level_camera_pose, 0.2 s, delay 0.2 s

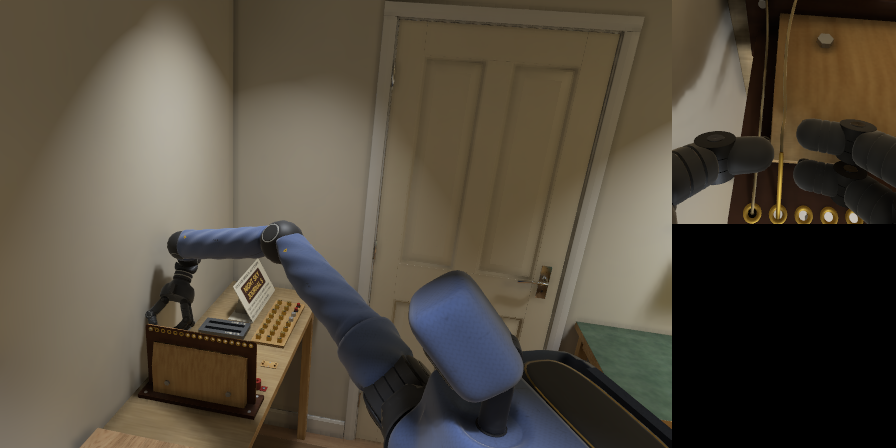R -479 889 1362, -12 72 -69, 98 0 -18, 13, tips 0 -18 158, 15 17 160, -15 18 160. Base. Camera 1073, 2 33 94, 100 -7 0
R380722590488572431598500482013t500500500i500500500m500500500 B500500500

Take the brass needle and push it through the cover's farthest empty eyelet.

R380722590488572432598500483005t500504500i500495500m500495500
